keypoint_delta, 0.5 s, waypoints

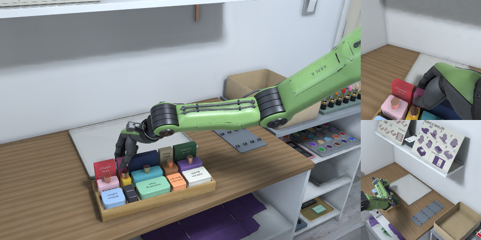R -158 566 782, -36 92 -15, -44 -2 90, 16, tips 15 32 125, 21 63 127, 5 62 126, -10 41 66. Base. Camera 662, 1 48 88, 100 -2 0

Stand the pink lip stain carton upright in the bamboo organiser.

R500501500503501493496501508t498494500i500503500m500503500r500500500 B500500500
